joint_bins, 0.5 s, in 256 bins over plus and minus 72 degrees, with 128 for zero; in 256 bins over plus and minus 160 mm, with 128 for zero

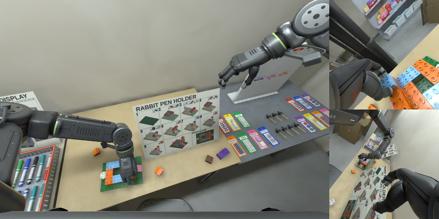R joints 95 66 -78 105 123 -79 -44, 449 -219 422, 0 0 -100, 6 100 0, 51, tips 13 8 105, 20 71 105, 6 71 105, -8 34 55, -18 33 50. L joints 75 42 -120 113 103 -65 -107, 264 153 87, -1 0 -100, 98 20 -1, 26, tips 13 -20 104, 20 -58 105, 5 -59 105, -8 -36 47, -18 -35 42. Torso joints 818. Base. Head 0 52. Camera 129 -1 702, 62 0 -79, 0 -100 0

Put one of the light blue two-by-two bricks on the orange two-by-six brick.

128 128 128 128 128 128 128 163 128 128 128 128 128 128 128 128 128 128 128 128 128 128 128 129 129 128 129 128 127 129 101 126 152 136 129 114 131 129 116 131 128 128 128 128 128 128 128 128 128 128 128 128
